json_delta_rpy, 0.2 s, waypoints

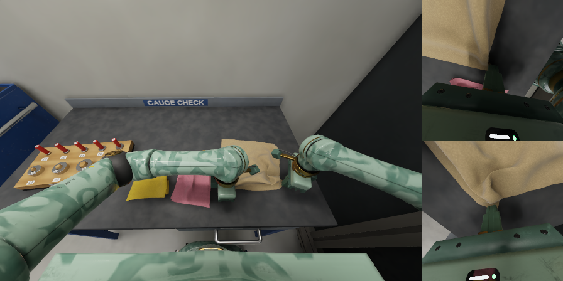R 347 -277 834, 0 1 -100, 94 -34 -1, 0. L 318 -44 834, 0 0 -100, -100 1 0, 0. Base. Head 0 52. Camera 150 0 1343, 62 0 -79, 0 -100 0

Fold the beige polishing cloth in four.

{"right": {"position": {"x": -22.4, "y": -5.1, "z": -1.5}, "rotation": {"roll": -0.4, "pitch": -0.3, "yaw": -10.9}}, "left": {"position": {"x": -6.4, "y": 0.9, "z": -1.6}, "rotation": {"roll": 0.0, "pitch": 0.1, "yaw": 0.0}}, "base": {"forward": 0.2, "left": -0.3, "turn_left": 0.0}}
